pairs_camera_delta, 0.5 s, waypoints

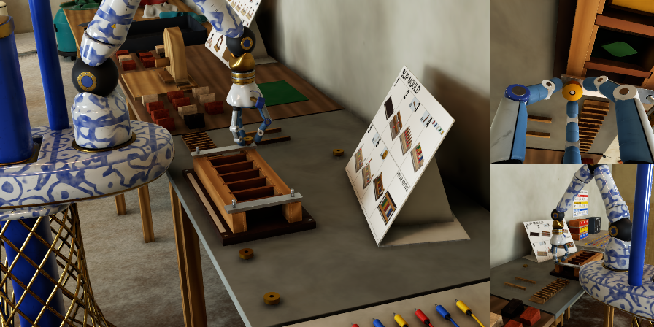R 6 -67 2022, 7 93 36, -100 3 9, 34, tips 0 -24 146, 22 13 146, -22 13 147. Base. Camera 1638, -7 -93 -37

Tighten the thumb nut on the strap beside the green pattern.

position x=+0 y=+0 z=+0 rotation rx=+1.4 ry=+20.3 rz=+8.1 grip=-7 thumb thumb_x=+0 thumb_y=+5 thumb_z=+0 index index_x=-2 index_y=-1 index_z=+0 middle middle_x=+4 middle_y=-3 middle_z=+0 | base forward=+0 left=+0 turn_left=+0.0
